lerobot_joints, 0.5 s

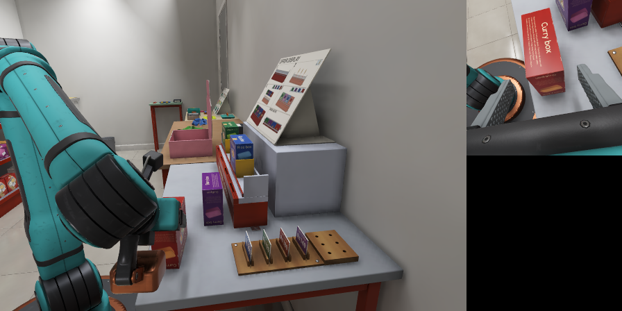R joints 40 -13 125 35 107 42, 380 -110 128, -9 78 -62, 99 11 0, 83. Camera 563 -544 399, -8 95 -29, 100 7 -2
{"j1.pos": 40.0, "j2.pos": -12.5, "j3.pos": 124.6, "j4.pos": 34.7, "j5.pos": 107.3, "j6.pos": 42.0, "grip.pos": 76}

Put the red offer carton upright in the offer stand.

{"j1.pos": 37.6, "j2.pos": -13.7, "j3.pos": 128.0, "j4.pos": 36.0, "j5.pos": 104.3, "j6.pos": 42.7, "grip.pos": 76}
